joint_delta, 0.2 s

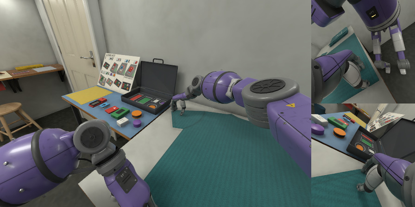R joints -51 144 59 38 137 -44 -37, 728 -338 16, 1 0 -100, 92 40 1, 39, tips 15 20 124, 21 74 125, 4 74 125, -12 74 122. L joints 103 27 -73 111 107 -85 -63, 345 -15 16, 0 0 -100, 81 58 0, 39, tips 15 -20 124, 21 -74 125, 4 -74 125, -12 -74 122. Torso joints 293. Base. Head -19 29. Camera 206 -29 401, 83 -28 -49, -32 -95 0

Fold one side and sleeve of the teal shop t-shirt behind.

R498496498507498504501484t501514497i500491498m500496499r500494500 L498497497500495502502484t501485497i500507499m500503499r500505500 B500500500
